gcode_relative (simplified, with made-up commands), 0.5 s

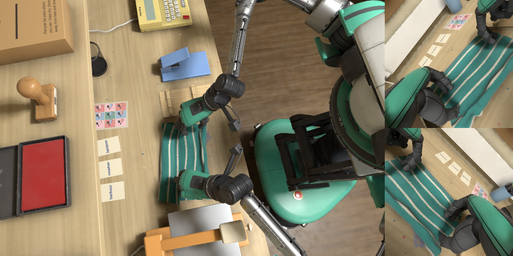R 561 -85 801, 1 1 -100, 99 14 1, 34, tips 15 22 124, 23 71 126, 6 71 125, -10 40 66, -22 39 59. L 588 90 802, 1 0 -100, -91 42 -1, 34, tips 15 -23 124, 23 -72 125, 6 -71 125, -10 -40 66, -22 -39 60. Base. Camera 613 224 1651, -5 -34 -94, -99 15 0

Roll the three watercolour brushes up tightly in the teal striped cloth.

T1 G91 G1 X-23.2 Y1.6 Z7.3 A0.0 B0.0 C0.0 S34.3
T2 G91 G1 X-24.5 Y-0.6 Z6.4 A0.0 B0.0 C0.0 S33.6
